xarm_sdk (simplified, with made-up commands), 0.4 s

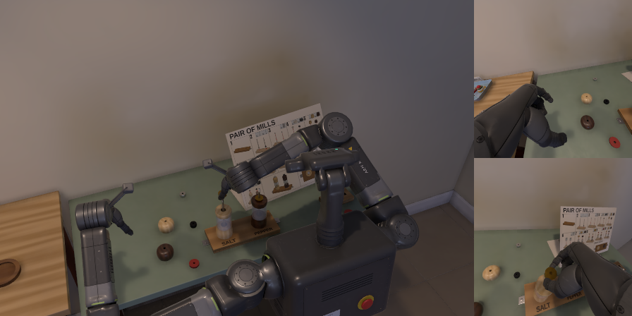R 420 153 215, 22 32 -92, 82 -57 0, 12, tips 16 28 124, 16 64 125, 6 45 63, -10 43 56, -22 42 51. L 374 475 254, 11 -38 -92, -96 -29 1, 48, tips 15 -4 124, 15 -89 125, 7 -44 74, -10 -40 66, -22 -39 60. Base. Camera -531 452 1164, 73 -27 -63, -36 -93 -2
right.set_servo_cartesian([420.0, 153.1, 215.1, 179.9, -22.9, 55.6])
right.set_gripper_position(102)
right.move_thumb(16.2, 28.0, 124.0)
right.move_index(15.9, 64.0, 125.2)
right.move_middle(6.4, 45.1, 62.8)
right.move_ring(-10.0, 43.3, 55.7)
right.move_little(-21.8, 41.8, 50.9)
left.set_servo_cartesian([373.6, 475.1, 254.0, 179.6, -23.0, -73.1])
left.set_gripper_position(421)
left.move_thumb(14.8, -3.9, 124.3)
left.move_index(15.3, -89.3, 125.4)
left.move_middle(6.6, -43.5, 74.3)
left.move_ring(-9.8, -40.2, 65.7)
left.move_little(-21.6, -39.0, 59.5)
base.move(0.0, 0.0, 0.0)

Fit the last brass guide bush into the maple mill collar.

right.set_servo_cartesian([418.6, 153.7, 206.0, 179.9, -22.9, 55.6])
right.set_gripper_position(0)
right.move_thumb(17.2, 41.8, 120.1)
right.move_index(17.5, 51.2, 121.3)
right.move_middle(6.4, 45.2, 62.8)
right.move_ring(-10.1, 43.6, 55.5)
right.move_little(-21.4, 41.8, 50.9)
left.set_servo_cartesian([373.5, 475.0, 254.1, 179.7, -23.0, -73.1])
left.set_gripper_position(417)
left.move_thumb(14.8, -4.0, 124.3)
left.move_index(15.4, -89.5, 125.4)
left.move_middle(6.6, -43.6, 74.0)
left.move_little(-21.0, -39.1, 58.8)
base.move(-0.1, -0.1, 0.0)
